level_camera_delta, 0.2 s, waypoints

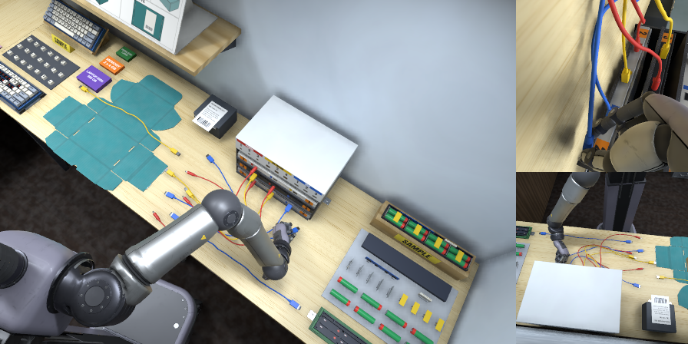R 167 1100 341, 67 67 32, -42 0 91, 2, tips 12 29 104, 18 52 107, 6 37 54, -8 34 49. Base. Camera 1130, 5 89 45, 100 -5 0

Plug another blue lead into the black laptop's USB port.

R493472513500485500498t502511496i498485495m500501498r500501499 B500500500
